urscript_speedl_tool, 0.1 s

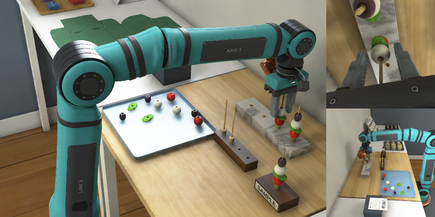R 335 741 1066, 0 100 0, -90 0 -44, 41. Camera 834, 0 57 82, 100 0 0

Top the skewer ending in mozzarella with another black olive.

speedl(in_tool([-0.001, -0.001, -0.078, 0.00, 0.00, 0.00]), a=5)
rq_move(160)
